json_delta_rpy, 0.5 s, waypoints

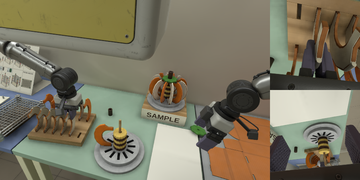R 181 -312 195, 0 34 -94, -100 0 0, 94. L 208 208 114, -1 0 -100, -14 99 1, 6. Base. Camera -245 -170 577, 84 19 -52, 25 -97 6

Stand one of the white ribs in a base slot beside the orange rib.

{"right": {"position": {"x": 0.0, "y": 0.1, "z": 0.0}}, "left": {"position": {"x": 14.9, "y": -39.6, "z": 70.7}, "rotation": {"roll": -0.1, "pitch": -0.1, "yaw": 16.6}, "grip": 0.00}}
